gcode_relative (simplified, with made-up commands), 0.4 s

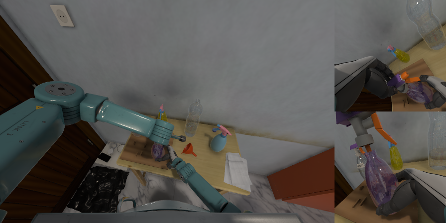R 404 52 59, 18 83 -53, 98 -21 0, 73, tips 16 3 126, 23 92 127, 6 90 125. L 411 51 250, 1 16 -99, -99 -16 -3, 17, tips 10 -27 124, 22 -58 125, 4 -61 126. Base. Head 0 46. Camera 104 0 741, 70 0 -72, 0 -100 0

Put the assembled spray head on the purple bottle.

T1 G91 G1 X0.0 Y0.0 Z0.0 A0.0 B0.0 C0.0 S57.7
T1 M100 (thumb) 0.9 1.5 0.0
T1 M100 (index) -0.1 -2.2 0.8
T1 M100 (middle) 0.3 1.1 0.3
T2 G91 G1 X-0.7 Y3.5 Z-11.2 A-0.7 B0.0 C1.4 S2.2
